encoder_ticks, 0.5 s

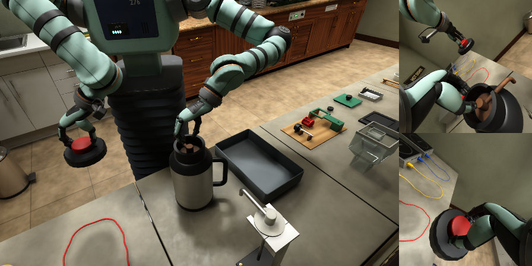R joints 114 18 -125 86 -97 94 -49, 448 -93 1088, 0 -1 -100, 7 -100 1, 44, tips 20 11 105, 17 69 105, 3 66 105. L joints 31 62 -40 114 95 -56 -4, 417 179 1057, 7 -12 -99, -46 87 -14, 25, tips 12 -21 104, 17 -58 105, 4 -58 105. Torso joints 413. Base. Camera 890 205 1453, -78 1 -63, 5 100 -5
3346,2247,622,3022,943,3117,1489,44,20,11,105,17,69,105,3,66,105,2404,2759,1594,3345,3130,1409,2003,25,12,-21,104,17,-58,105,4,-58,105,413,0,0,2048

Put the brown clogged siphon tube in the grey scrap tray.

3347,2248,622,3022,943,3117,1489,29,18,55,88,17,40,97,4,51,101,2373,2729,1580,3313,3095,1437,1961,25,12,-20,104,17,-59,105,4,-58,105,413,0,0,2048
